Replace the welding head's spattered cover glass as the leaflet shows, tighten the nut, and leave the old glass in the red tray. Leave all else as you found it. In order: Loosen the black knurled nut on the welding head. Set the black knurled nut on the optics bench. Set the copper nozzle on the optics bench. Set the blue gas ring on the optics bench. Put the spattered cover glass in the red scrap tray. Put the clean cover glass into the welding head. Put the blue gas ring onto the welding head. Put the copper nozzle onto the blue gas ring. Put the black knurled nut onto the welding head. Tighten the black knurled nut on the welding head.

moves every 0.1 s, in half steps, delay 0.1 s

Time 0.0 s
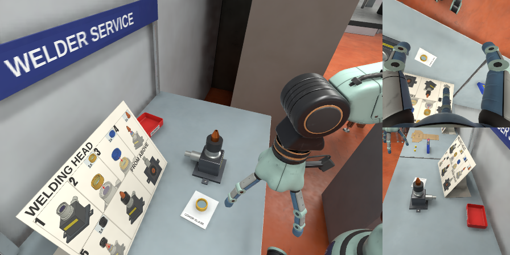C540 R543606318501600499460500408142t500418647i571541647m429541647e628526317

hold
B501499500
B504495502
B508490503
B511484504
B515479506
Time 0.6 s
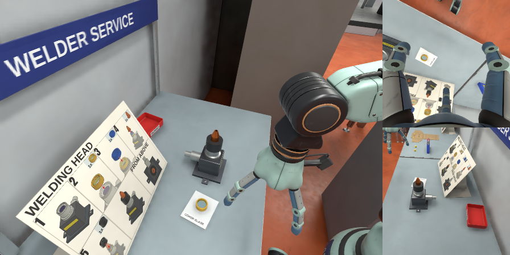C540 R543606320500600500460500408142t500418647i571541647m429541647e628526320

B518476507
B521473508
B523469509
B525466510
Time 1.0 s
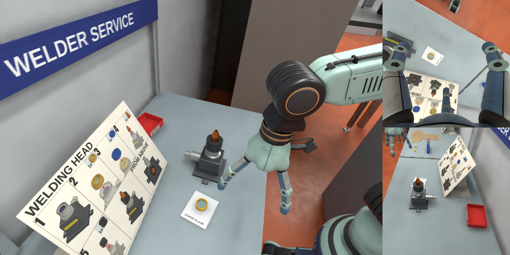C540 R540606331500600500462500408142t500418647i571541647m429541647e625526332

B526465511
B527465511
B527465510
B526465510
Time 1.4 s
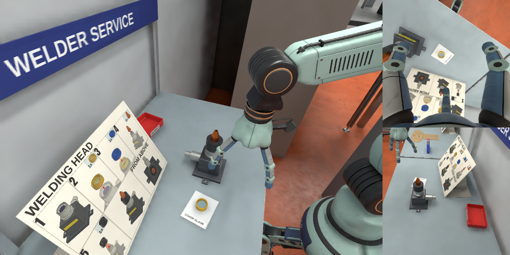C540 R535606347500600499465500406142t500418647i571541647m429541647e620526351

B525466510
B524468510
B522470509
B520473508
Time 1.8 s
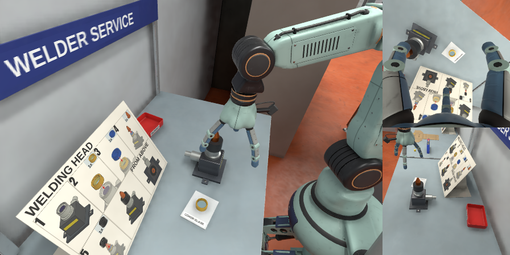C540 R530606362500600499468500405142t500418647i571541647m429541647e615526369

B517477507
B513482505
B510487504
B506492503
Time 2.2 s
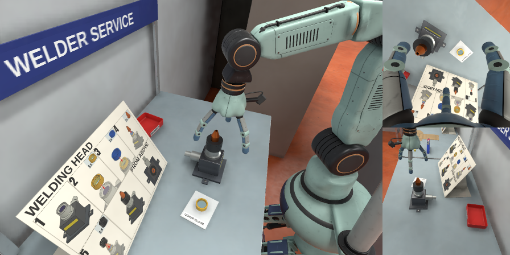C540 R526606373501600499470500405142t500418647i571541647m429541647e611526381

B503496501
hold
hold
hold
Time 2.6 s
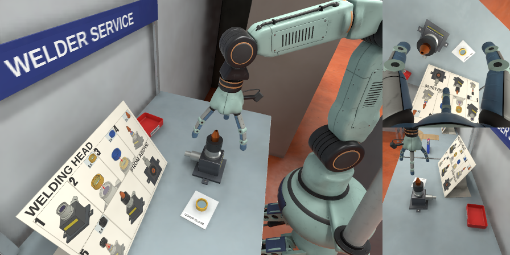C540 R525606375501600499470500404142t500418647i571541647m429541647e610526384

hold
E501501
E516512
E540530
E562546
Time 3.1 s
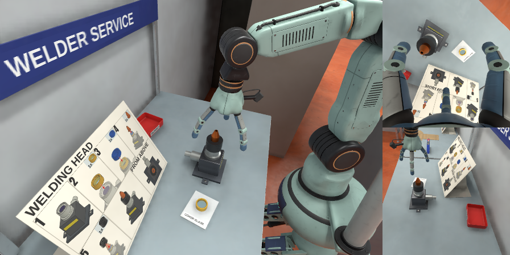C540 R525606375501600499470500405142t500418647i571541647m429541647e610526384

E566549
E549536
hold
hold
